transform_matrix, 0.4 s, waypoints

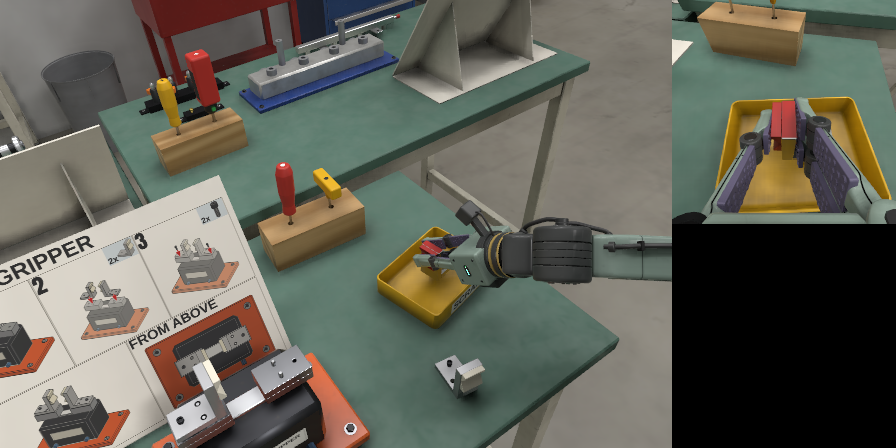R 750 -110 78, 82 2 -57, 3 -100 -1, 19. Base. Camera 377 363 697, 59 -45 -67, -66 -75 -8
matrix: 0.573 0.026 0.819 0.750 0.011 -1.000 0.025 -0.110 0.819 -0.006 -0.573 0.078; gripper: 0.019
base: 0.000 0.000 0.000

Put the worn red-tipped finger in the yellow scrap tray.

matrix: 0.575 0.026 0.818 0.750 0.005 -1.000 0.028 -0.110 0.818 -0.012 -0.575 0.052; gripper: 0.009
